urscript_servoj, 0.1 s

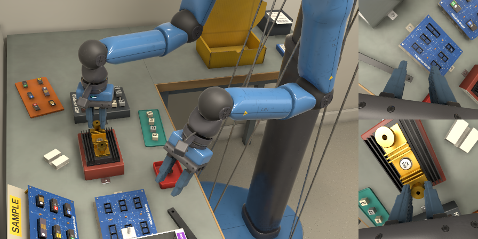R joints -24 20 78 0 -98 131, 515 -25 100, 0 0 -100, 95 -30 0, 24. L joints 14 -20 127 0 -80 -160, 394 293 149, 43 11 -90, 52 -84 15, 40. Torso joints 761. Base. Camera 633 949 895, -28 -73 -62, -95 29 8
servoj([-0.4124, 0.3422, 1.3664, -0.0017, -1.7115, 2.2891]) # right
rq_move(190) # right
servoj([0.2403, -0.3506, 2.2170, 0.0008, -1.4049, -2.7939]) # left
rq_move(147) # left
set_torso([0.761])
set_base([0.000, 0.000, 0.0000])

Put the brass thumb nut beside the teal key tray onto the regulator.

servoj([-0.4122, 0.3424, 1.3614, -0.0013, -1.7070, 2.4838]) # right
rq_move(223) # right
servoj([0.2401, -0.3490, 2.2157, 0.0007, -1.4058, -2.7938]) # left
